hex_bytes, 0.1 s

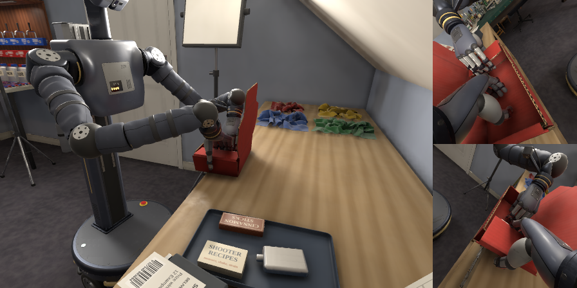R -6 373 743, 2 100 0, 34 -1 94, 58, tips 15 12 125, 21 87 125, 4 83 124, -12 83 121, -27 102 103. L 42 401 888, 1 100 0, 28 0 96, 35, tips 16 -27 123, 21 -79 124, 4 -75 124, -13 -78 122, -28 -80 109. Base. Camera 1177, 0 39 92, 100 0 0

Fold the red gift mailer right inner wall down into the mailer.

8008008008008008007938027A880E80282880D80082980D8008008008008008008008008008008008009457F987B80E7FB7DF80C8007E280F800800800800800800800800800
